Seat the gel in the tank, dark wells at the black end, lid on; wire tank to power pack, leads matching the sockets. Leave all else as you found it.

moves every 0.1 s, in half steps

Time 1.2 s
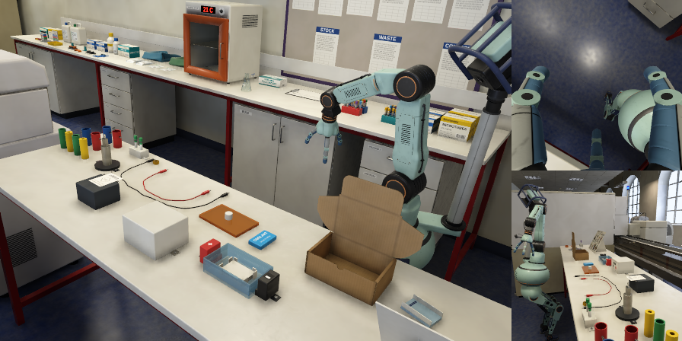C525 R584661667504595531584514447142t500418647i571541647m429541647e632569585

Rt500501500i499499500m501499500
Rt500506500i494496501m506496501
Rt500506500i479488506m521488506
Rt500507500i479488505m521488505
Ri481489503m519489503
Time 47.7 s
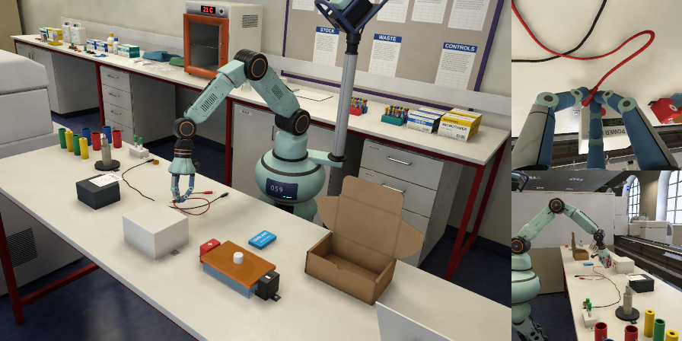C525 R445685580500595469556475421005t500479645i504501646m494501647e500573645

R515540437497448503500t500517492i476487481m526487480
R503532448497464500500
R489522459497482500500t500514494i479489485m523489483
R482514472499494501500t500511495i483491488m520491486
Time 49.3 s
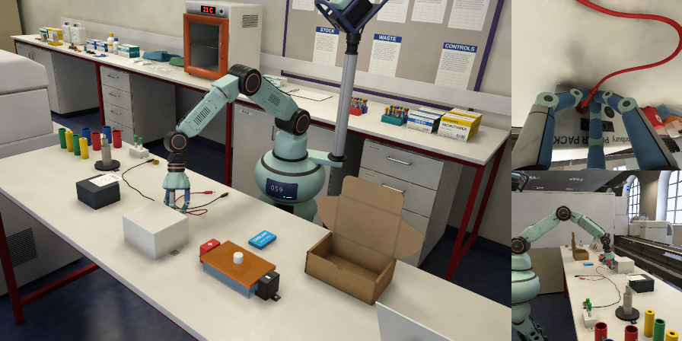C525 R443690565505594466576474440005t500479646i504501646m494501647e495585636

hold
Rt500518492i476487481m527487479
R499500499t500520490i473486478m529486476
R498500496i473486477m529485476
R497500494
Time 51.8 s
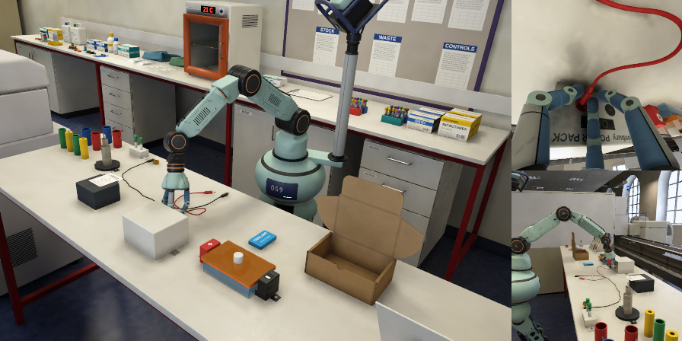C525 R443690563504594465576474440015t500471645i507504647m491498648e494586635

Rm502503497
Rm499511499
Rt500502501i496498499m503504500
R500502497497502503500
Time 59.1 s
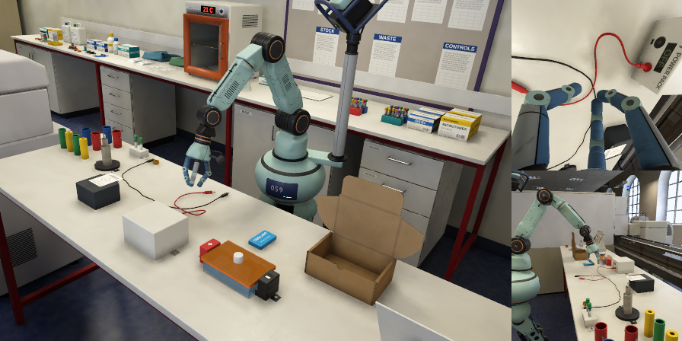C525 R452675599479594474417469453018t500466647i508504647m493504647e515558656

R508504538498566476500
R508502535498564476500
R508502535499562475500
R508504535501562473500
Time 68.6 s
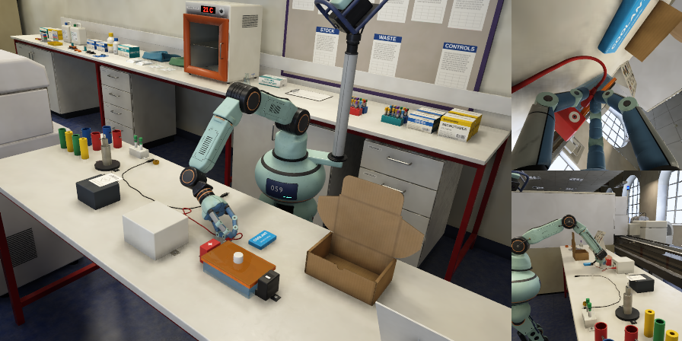C525 R492689537558542430532409472005t500479645i505501646m495501647e495599625

R481502479
R480502478
R483500481497500500500
R488500486
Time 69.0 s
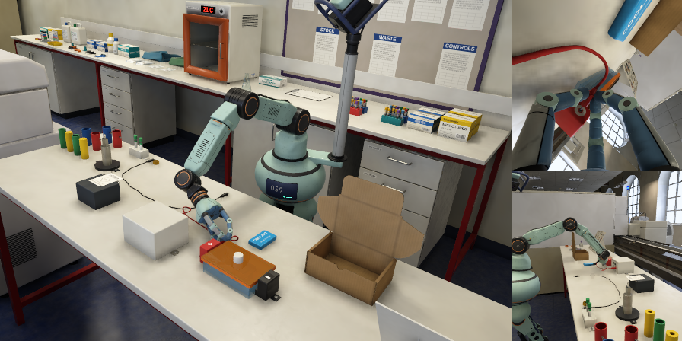C525 R488690532558541430532409473005t500479645i505501646m495501647e494604624

R491500489500500500500
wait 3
Rt500526486i467483469m535482467
Rt500527484i465482466m536481464
R497500494t500527484i465482465m536481463
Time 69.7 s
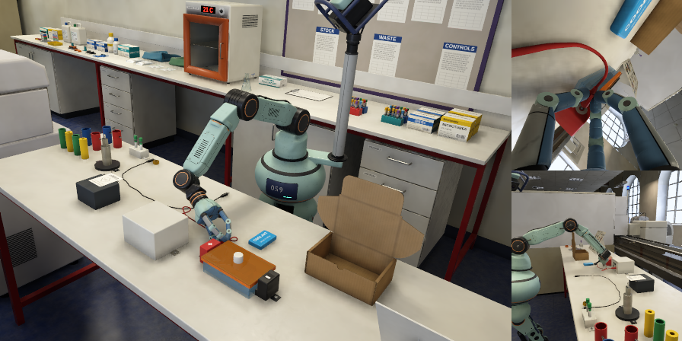C525 R487690532559542430532409473004t500480645i505501646m495501647e493605623

R494500492
R493500490m536481463
R493500490
R494500492
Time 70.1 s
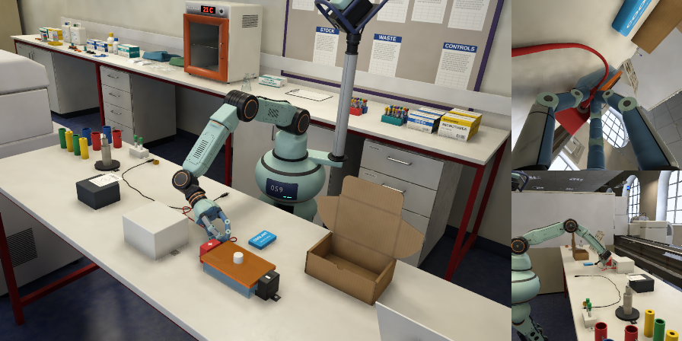C525 R486690531559542431532409473004t500480645i505501646m495501647e493607623

hold
hold
Rt500492499i498501498m504499496
Rt500485499i502503501m498503500
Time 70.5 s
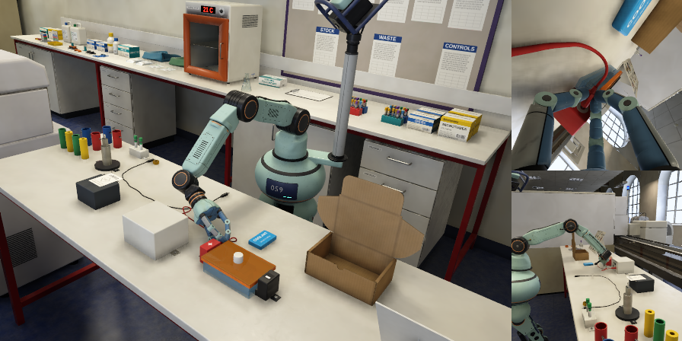C525 R486690530559542430532409473007t500476644i506501646m495501646e493607623

Rt500486498
R499502499t500488500
Rt500498502
Rt500503503
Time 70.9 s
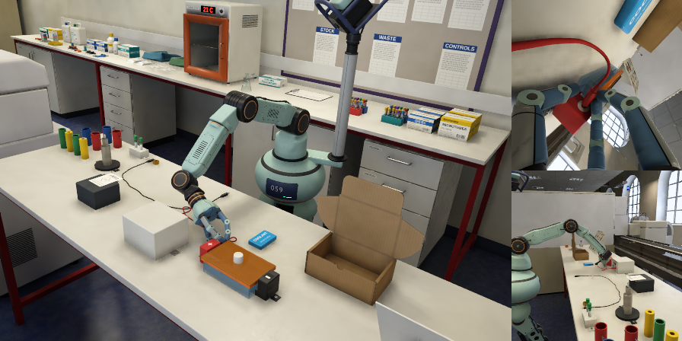C525 R486690530558542430532409473019t500464645i507504647m493504647e493607623

hold
hold
Rt500501501
hold
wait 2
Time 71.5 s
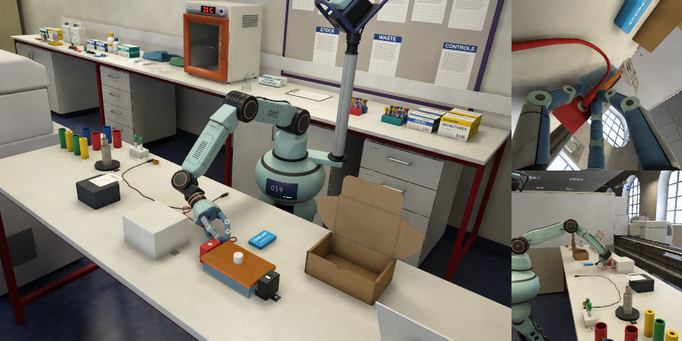C525 R486690530558542430532409473016t500468647i507504647m493504647e493607623

R501500501497506503500t500505500i496498500m504498500
R504500501496512504500
R506498503494514503500t500505500
R506500506493516504500t500505500
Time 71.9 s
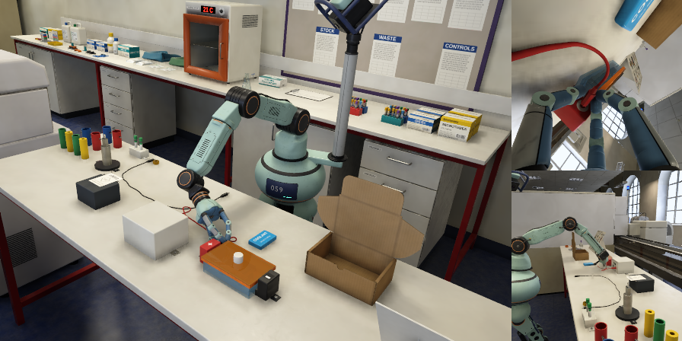C525 R487690530551540424532409473011t500473647i506503648m493503648e495603623

R504500504494518506500t500505500
R506500503494516506500t500505500
R506500503496514504500t500506498i489495494m511494494
R506502503496512504500t500520490i473485478m528485478
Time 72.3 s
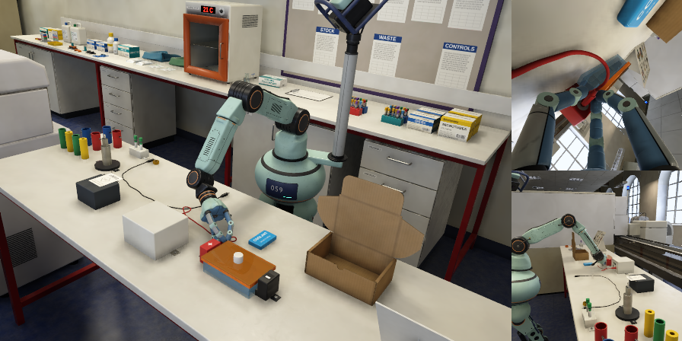C525 R487690531540539417533409473007t500477647i505502648m494502648e497598624

Rt500531480i461478459m540478458
Rt500534477i459477452m542477451
Rm542478451
Rt500533479
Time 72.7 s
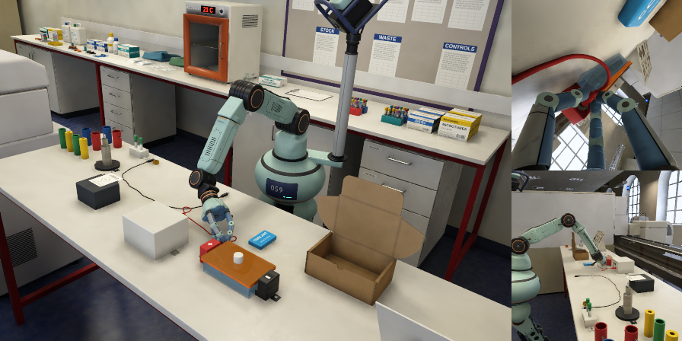C525 R487690531538539416533409473004t500480645i504502647m494501647e498597624

Rt500532479
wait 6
R500500503
R499498501
R496498502
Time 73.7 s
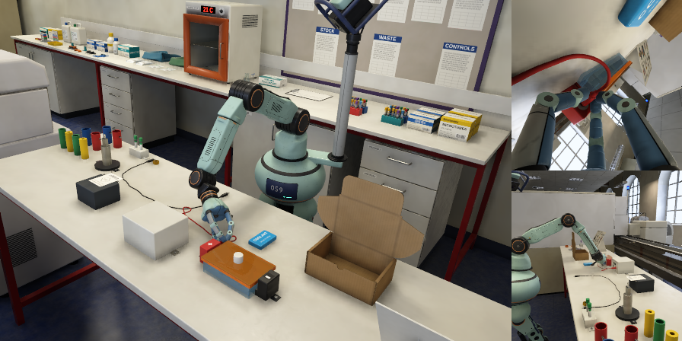C525 R487690531538539416533409473004t500480645i504502647m495502647e498597624

R494500497
R491500492
R488500489
R486500486
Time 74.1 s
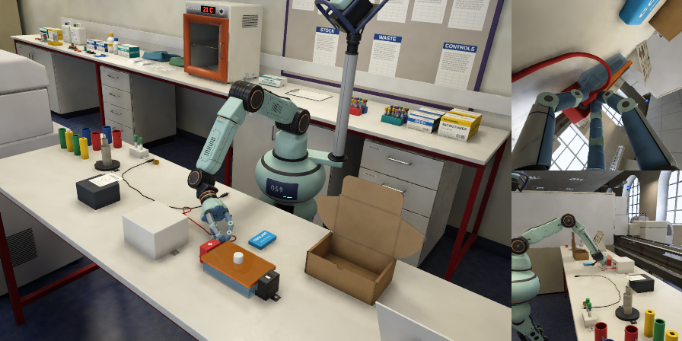C525 R487690531539539417533409473004t500480645i504502647m495502647e498598624

R484500485
R481500482m541477452
hold
hold
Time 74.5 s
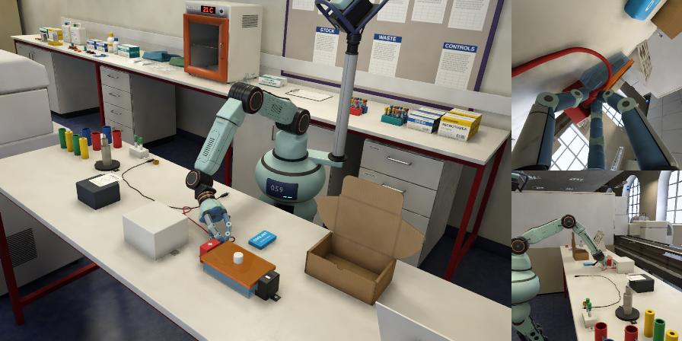C525 R485690529539539417533409473004t500480645i505501647m496502647e497599624

R490498488
hold
R491498489
R496498496
R502498504
